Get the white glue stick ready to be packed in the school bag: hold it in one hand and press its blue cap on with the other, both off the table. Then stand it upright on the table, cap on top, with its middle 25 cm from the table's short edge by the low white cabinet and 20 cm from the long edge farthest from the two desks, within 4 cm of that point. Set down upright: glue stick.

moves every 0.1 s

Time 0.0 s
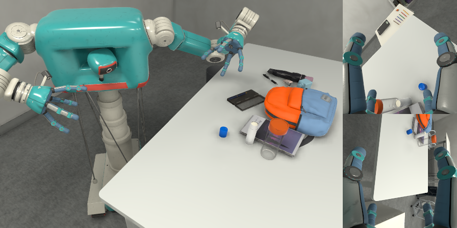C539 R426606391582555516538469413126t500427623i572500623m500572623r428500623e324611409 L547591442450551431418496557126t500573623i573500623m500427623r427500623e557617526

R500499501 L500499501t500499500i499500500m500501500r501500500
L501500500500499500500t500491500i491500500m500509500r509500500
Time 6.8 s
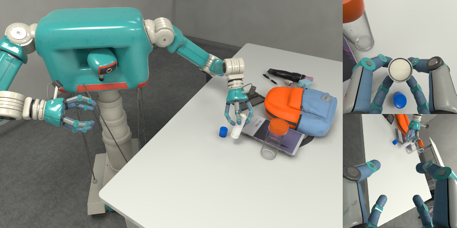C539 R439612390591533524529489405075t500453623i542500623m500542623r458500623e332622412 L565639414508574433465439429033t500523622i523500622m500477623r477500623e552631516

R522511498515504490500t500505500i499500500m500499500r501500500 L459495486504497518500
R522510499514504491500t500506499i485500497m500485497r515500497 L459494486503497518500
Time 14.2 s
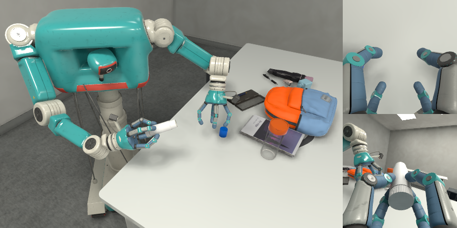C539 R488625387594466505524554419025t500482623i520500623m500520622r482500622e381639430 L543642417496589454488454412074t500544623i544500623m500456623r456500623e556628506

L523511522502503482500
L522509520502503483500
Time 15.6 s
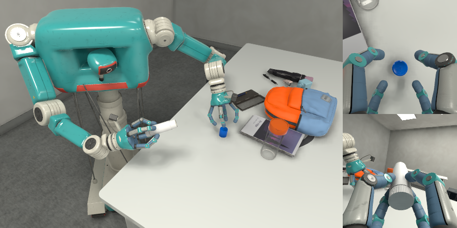C539 R488624387594466505524554419025t500482623i520500623m500520622r482500622e381639430 L557651428524587456468465412064t500539623i540500623m500461623r460500623e555624521

Rm502468479 L499519500t500496500i495500500m500505500r505500500
Rm502468479 L499521500t500496500i495500500m500505500r505500500
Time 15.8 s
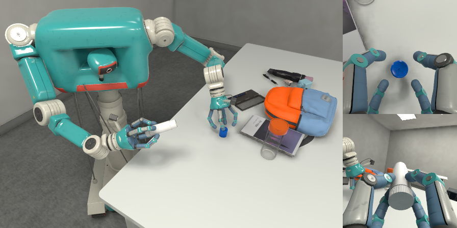C539 R488624387594466505524554419025t500482623i520500623m500520622r482500622e381639430 L557656428524587456468465412059t500536623i537500623m500464623r463500623e554625522

Rm502468479r531500478 L499520500t500496500i495500500m500505500r505500500
Rm502468479 L500515500t500496500i495500500m500505500r505500500
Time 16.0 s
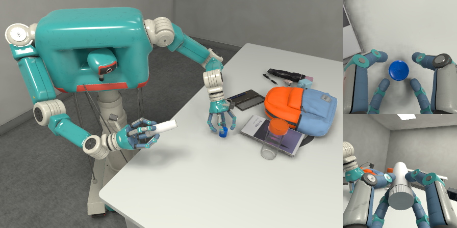C539 R488624387594466505524554419025t500482623i520500623m500520622r482500622e381639430 L556661428524587456468465412054t500534623i534500623m500466623r466500623e552627522

Rm502468479 L500510501t500496500i495500500m500505500r505500500
Rm502468479 L500505501t500496500i495500500m500505500r505500500
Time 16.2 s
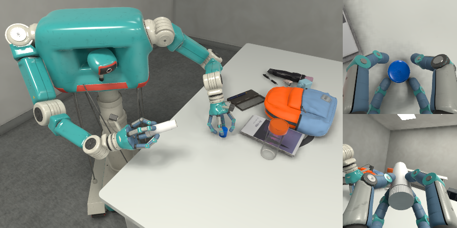C539 R488624387594466505524554419025t500482623i520500623m500520622r482500622e381639430 L556663428524587456468465412048t500531623i531500623m500469623r469500623e552628523

Rm502468479 L500502500t500496500i495500500m500505500r505500500
Rm502468479 Lt500496500i495500500m500505500r505500500
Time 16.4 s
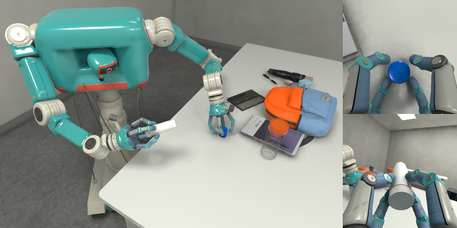C539 R488624387594466505524554419025t500482623i520500623m500520622r482500622e381639430 L557663428524587456468465412043t500529623i528500623m500472623r472500623e551628523

Rm502468479 Lt500496500i495500500m500505500r505500500
Rm502468479 Lt500496500i495500500m500505500r505500500
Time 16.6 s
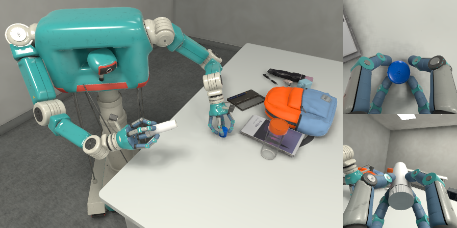C539 R488624387594466505524554419025t500482623i520500623m500520622r482500622e381639430 L557663428524587456468465412038t500526623i525500623m500475623r475500623e551628523

Rm502468479 Lt500496501i495500500m500505500r505500500
Rm502468479 Lt500496501i495500500m500505500r505500500
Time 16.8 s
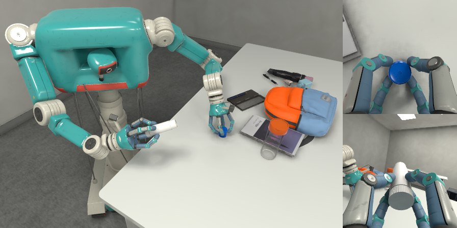C539 R488624387594466505524554419025t500482623i520500623m500520622r482500622e381639430 L557663428524587456468465412034t500524623i524500624m500477623r477500623e551628523

Rm502468479 Lt500499500i499500500m500501500r501500500
Rm502468479 Lt500488494i481500491m500519491r519500491
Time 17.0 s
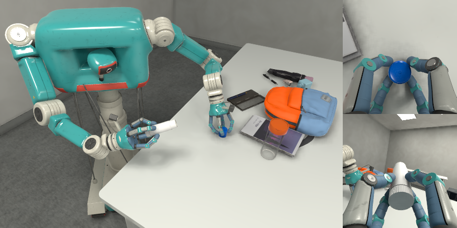C539 R488624387594466505524554419025t500482623i520500623m500520622r482500622e381639430 L556663428524587456468465412033t500524624i523500624m500477624r477500624e551628523

Rm502468479 Lt500476485i465500477m500534477r534500477
Rm502468479 Lt500469479i458500465m500542465r542500465
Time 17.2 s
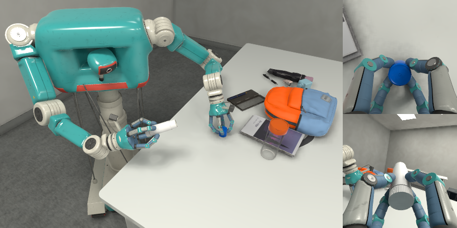C539 R488624387594466505524554419025t500482623i520500623m500520622r482500622e381639430 L556663428524587456468465412028t500521622i521500622m500479622r480500622e551628523

Rm502468479 Lt500471480r540500466
Rm502468480 L500498501t500472481i460500468m500540467r539500468
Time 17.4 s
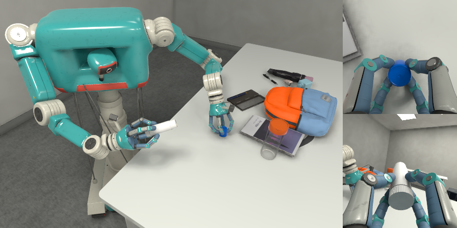C539 R488624387594466505524554419025t500482623i520500623m500520622r482500622e381639430 L556663428524587456468465412027t500520621i520500622m500479622r480500622e551628523

Rm502468480 L500496501
Rm502468479 L499491499
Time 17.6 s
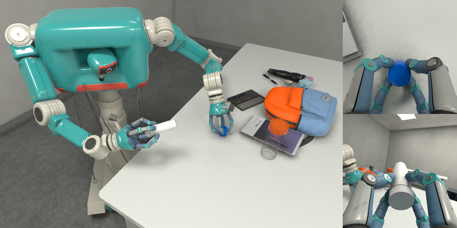C539 R488624387594466505524554419025t500482623i520500623m500520622r482500622e381639430 L556662428524587456468465412027t500520621i520500622m500479622r480500622e551628523

Rm502468479 L498485497500500501500
Rm502468479 L495480493500501504500
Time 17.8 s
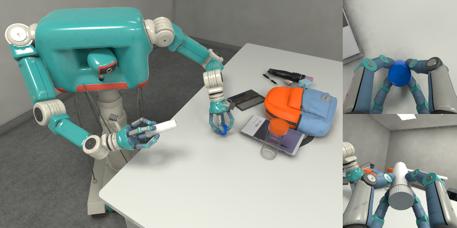C539 R488624387594466505524554419025t500482623i520500623m500520622r482500622e381639430 L556660428524587456468464412027t500520621i520500622m500479622r480500622e553627522

Rm502468480 L490476488500502508500
Rm502468480 L485475482500503512500
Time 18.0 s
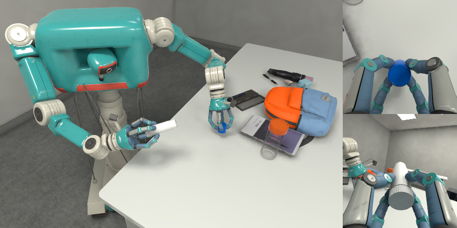C539 R488624387594466505524554419025t500482623i520500623m500520622r482500622e381639430 L553654424516588456469462413027t500520621i520500622m500479622r480500622e555626518

Rm502468479 L481476477499504515500
Rm502468479 L478475474499504516500e505504465
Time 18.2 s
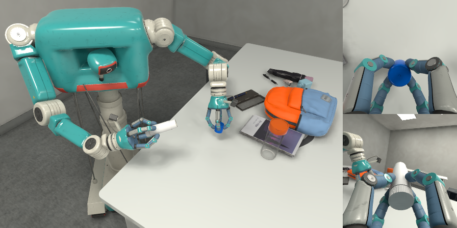C539 R488624387594466505524554419025t500482623i520500623m500520622r482500622e381639430 L548649419504589455471458414027t500520621i520500622m500479622r480500622e556626512

Rm503468479 L477474473500504517500
Rm503468479 L477472473500505518500
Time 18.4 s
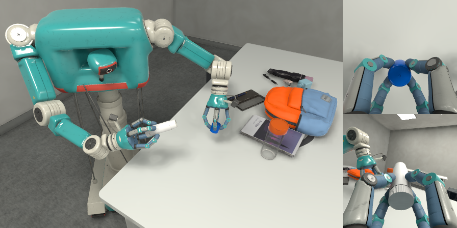C539 R488625387594466505524554419025t500482623i520500623m500520622r482500622e381640430 L544644414494589455474455415027t500520621i520500622m500479622r480500622e557627503

Rm503468479 L478471474499505517500
Rm503468479 L478469475499504517500
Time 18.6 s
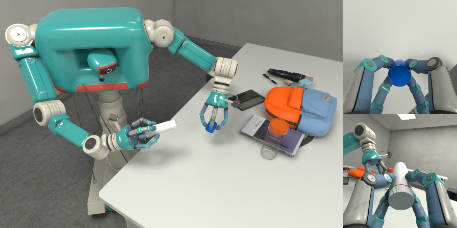C539 R488624387594466505524554419025t500482623i520500623m500520622r482500622e381640430 L538637407478587455477451416027t500520621i520500622m500479622r480500622e558626495

Rm503468479 L478467476500504517500
Rm503468479 L479465476500504518500
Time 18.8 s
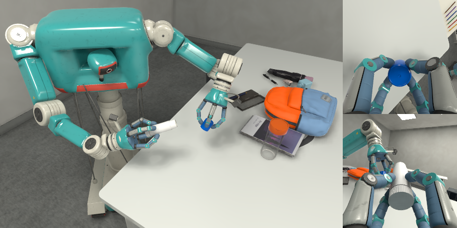C539 R488625387594466505524554419025t500482623i520500623m500520622r482500622e381640430 L532629401465583456481448417027t500520621i520500622m500479622r480500622e558625487

Rm503468479 L480463476499504517500
Rm503468479 L480463478499504517500e493496464
